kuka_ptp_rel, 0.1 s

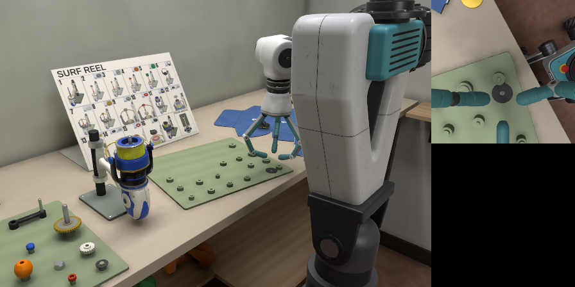R joints 87 73 -95 134 -100 83 123, 322 -238 30, 0 0 -100, -49 87 0, 35, tips 0 -24 168, 21 12 167, -20 11 168. Torso joints 304. Camera -204 550 486, 63 -67 -39, -73 -69 1

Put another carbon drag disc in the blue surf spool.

PTP_REL {A1 -0.72, A2 -0.47, A3 -0.95, A4 -0.49, A5 -1.30, A6 -1.06, A7 0.22}
